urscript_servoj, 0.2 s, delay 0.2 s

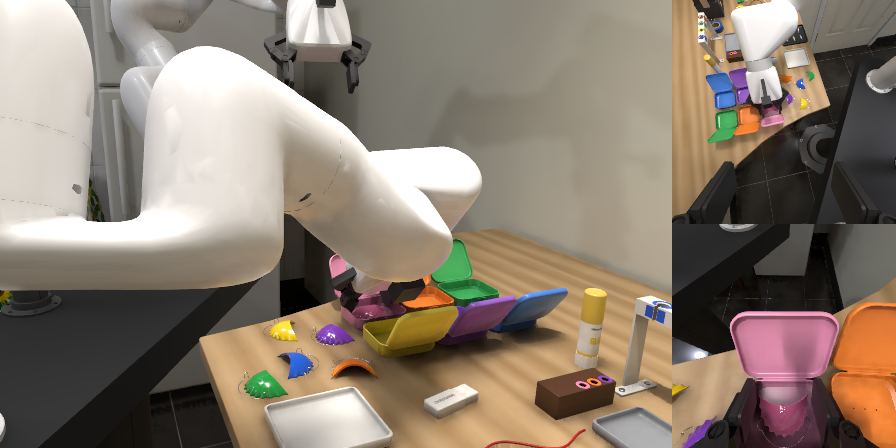R joints 145 -68 -106 111 -31 52 -79, 461 12 34, -38 53 -76, 81 58 0, 56. L joints 26 -43 -4 140 22 62 -52, 358 136 330, 20 -49 -85, -92 -38 1, 89. Camera 562 -723 338, -20 95 -26, 98 21 1
servoj([2.5291, -1.1916, -1.8561, 1.9330, -0.5388, 0.9036, -1.3811]) # right
rq_move(94) # right
servoj([0.4513, -0.7557, -0.0731, 2.4376, 0.3886, 1.0806, -0.9055]) # left
rq_move(0) # left

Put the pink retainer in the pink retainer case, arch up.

servoj([2.5257, -1.1868, -1.8472, 1.9318, -0.5340, 0.9109, -1.3782]) # right
rq_move(83) # right
